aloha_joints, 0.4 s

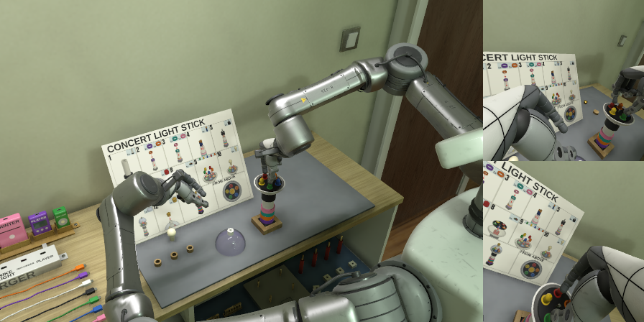R joints 107 34 -90 95 -109 86 -73, 607 9 207, 4 -1 -100, 93 -37 4, 16, tips 15 28 134, 17 73 135, 7 47 80, -11 43 71. L joints 42 61 -27 86 -69 64 -173, 620 218 215, -29 -65 -71, -91 41 0, 12, tips 15 -31 134, 16 -71 136, 7 -47 80, -11 -43 72. Torso joints 647. Base. Camera -137 686 986, 64 -50 -59, -60 -80 3
[0.727, 1.057, -0.479, 1.493, -1.200, 1.110, -3.011, 0.11, 0.015, -0.031, 0.134, 0.016, -0.071, 0.136, 0.007, -0.047, 0.080, -0.011, -0.043, 0.072, 1.871, 0.601, -1.572, 1.666, -1.894, 1.497, -1.278, 0.15, 0.015, 0.028, 0.134, 0.017, 0.073, 0.135, 0.007, 0.047, 0.080, -0.011, 0.043, 0.071, 0.647, 0.000, 0.000, 0.000]

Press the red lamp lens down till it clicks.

[0.731, 1.057, -0.480, 1.489, -1.200, 1.113, -3.011, 0.11, 0.015, -0.031, 0.134, 0.016, -0.071, 0.136, 0.007, -0.047, 0.080, -0.011, -0.043, 0.071, 1.840, 0.606, -1.565, 1.630, -1.857, 1.472, -1.327, 0.15, 0.015, 0.028, 0.134, 0.016, 0.073, 0.135, 0.007, 0.047, 0.080, -0.011, 0.043, 0.071, 0.646, 0.000, 0.000, 0.000]
